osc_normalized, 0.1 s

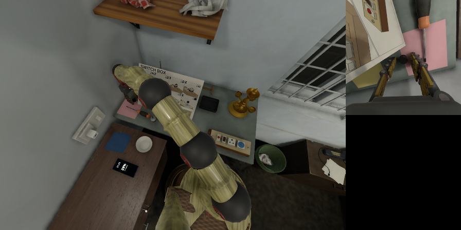R 494 640 27, 1 0 -100, -94 33 -1, 47. Base. Camera 38 217 854, 43 11 -89, 26 -97 0

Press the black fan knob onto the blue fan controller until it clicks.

[-0.002, 0.001, -0.005, 0.000, 0.000, 0.000, 0.29, 0.000, 0.000, 0.000]
